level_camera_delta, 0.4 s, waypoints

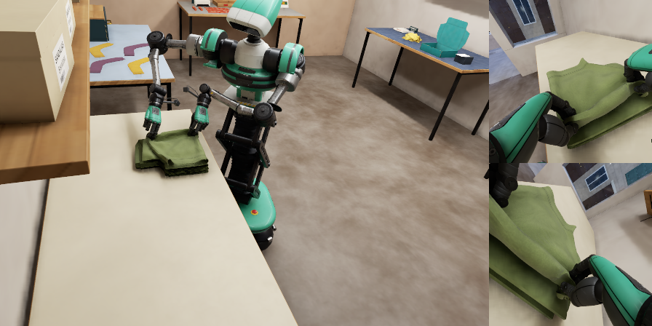R -366 868 1456, -31 93 -22, 32 -12 -94, 0, tips 26 46 122, 21 62 126, 5 48 121, -10 43 56, -22 42 51. L -186 872 1529, -39 92 -11, -28 0 96, 2, tips 18 -41 123, 26 -58 126, 6 -58 125, -10 -43 56, -22 -41 51. Base. Camera 1748, 5 56 83, 100 -9 0

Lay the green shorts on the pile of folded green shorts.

R495501499501500500500t496534478i498473488m500490493r500500500l500500500 L495501502501501500498t503461476i493524488m499520488r500500500l500500500 B500500500
